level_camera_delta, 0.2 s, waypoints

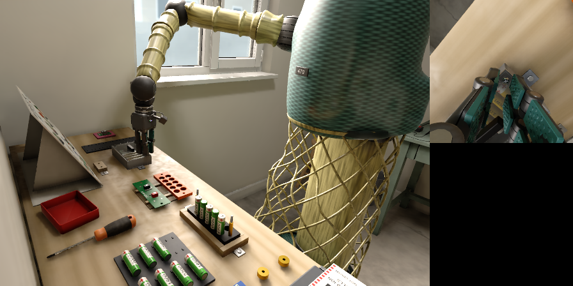R -241 425 946, -1 100 0, -39 0 -92, 17. Base. Camera 484, 2 38 93, 100 -6 0

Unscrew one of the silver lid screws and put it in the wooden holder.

R508500508499592500500 B500500499
